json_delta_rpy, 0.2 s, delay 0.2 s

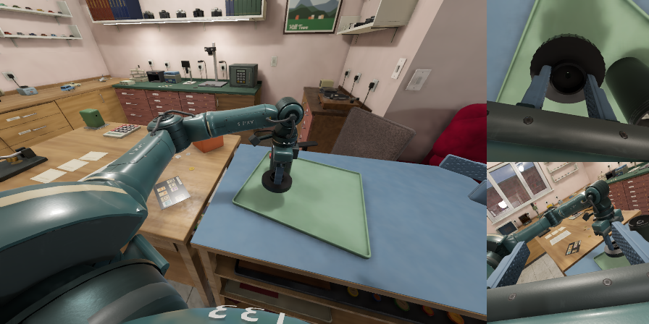R 370 -82 1198, 12 99 6, 97 -10 -24, 110. L 496 194 978, 0 1 -100, 89 45 1, 44. Base. Camera 101 51 1321, 66 47 -58, 58 -82 0

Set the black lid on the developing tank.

{"right": {"position": {"x": 38.0, "y": 23.8, "z": -15.4}, "rotation": {"roll": 0.7, "pitch": 3.0, "yaw": -2.7}}, "left": {"position": {"x": 21.5, "y": 16.0, "z": 30.9}, "rotation": {"roll": -0.1, "pitch": 0.1, "yaw": 4.2}, "grip": 0.32}}
